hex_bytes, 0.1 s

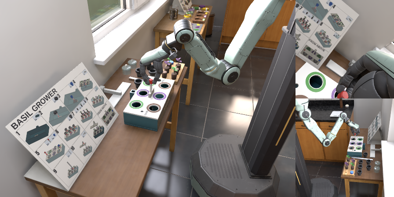R 12 544 858, 1 100 1, -94 0 35, 8, tips 19 41 148, 31 68 150, 8 69 149, -13 52 67. Base. Camera 730, 0 60 80, 100 1 0

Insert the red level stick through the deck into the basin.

9258158158047F27E6FFF800800800800800800800800800800800800800800800
